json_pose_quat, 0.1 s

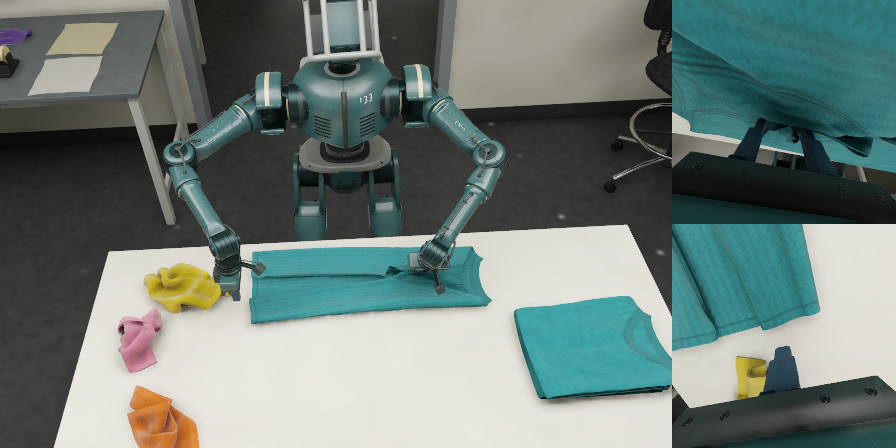R 521 -323 857, -1 0 -100, 100 0 -1, 0. L 422 208 827, -53 -1 -85, 0 -100 1, 49. Base. Camera 1667 -27 2281, -70 -1 -71, 3 100 -4
{"right": {"position": [0.521, -0.323, 0.857], "rotation": [0.003, -0.707, -0.707, 0.002], "gripper": 0.000}, "left": {"position": [0.422, 0.208, 0.827], "rotation": [0.006, 0.962, 0.001, -0.273], "gripper": 0.049}, "base": [0.000, 0.000, 0.000]}

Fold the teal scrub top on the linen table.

{"left": {"rotation": [0.005, 0.962, 0.000, -0.273], "gripper": 0.043}}
